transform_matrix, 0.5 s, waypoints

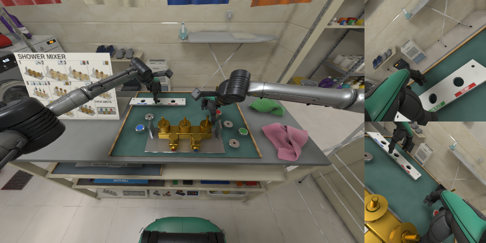R 527 -105 87, -1 0 -100, 99 17 -1, 82, tips 8 -2 123, 24 94 125, 6 94 125, -10 40 66, -21 39 60. L 700 143 57, 0 0 -100, -100 1 0, 72, tips 15 -3 125, 24 -90 125, 6 -90 126, -10 -40 66, -21 -39 60. Base. Head 1 39. Camera 152 0 450, 68 1 -74, 1 -100 0
right matrix: -0.168 0.986 -0.006 0.527 0.986 0.168 -0.002 -0.105 -0.001 -0.006 -1.000 0.087; gripper: 0.082; thumb: 0.008 -0.002 0.123; index: 0.024 0.094 0.125; middle: 0.006 0.094 0.125; ring: -0.010 0.040 0.066; little: -0.021 0.039 0.060
left matrix: -0.008 -1.000 -0.001 0.700 -1.000 0.008 0.002 0.143 -0.002 0.001 -1.000 0.057; gripper: 0.072; thumb: 0.015 -0.003 0.125; index: 0.024 -0.090 0.125; middle: 0.006 -0.090 0.126; ring: -0.010 -0.040 0.066; little: -0.021 -0.039 0.060
base: 0.000 0.000 0.000
head: 0.010 0.675

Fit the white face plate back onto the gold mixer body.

right matrix: -0.165 0.986 -0.006 0.489 0.986 0.165 -0.002 -0.107 -0.001 -0.006 -1.000 0.086; gripper: 0.074; thumb: 0.015 0.003 0.124; index: 0.024 0.090 0.125; middle: 0.006 0.090 0.125
left matrix: -0.008 -1.000 0.000 0.699 -1.000 0.008 0.001 0.143 -0.001 0.000 -1.000 0.057; thumb: 0.015 -0.004 0.125; little: -0.021 -0.039 0.059
